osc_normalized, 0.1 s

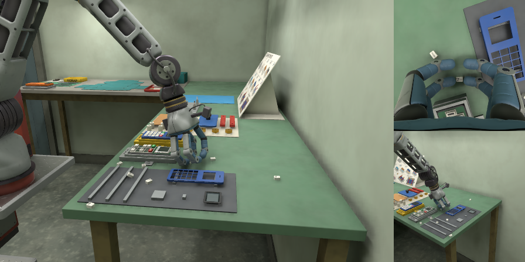R 882 25 831, 33 -10 -94, -28 -96 0, 13, tips 18 -14 131, 18 15 131, -18 15 131, -18 -15 131. Base. Camera 964 -663 1141, -11 95 -31, 99 12 0

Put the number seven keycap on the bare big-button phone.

[0.000, 0.000, 0.000, 0.000, 0.000, 0.000, 0.93, 0.000, 0.009, 0.000, 0.000, -0.018, 0.001, 0.000, -0.014, 0.000, 0.000, 0.014, 0.000, 0.000, 0.000, 0.000]
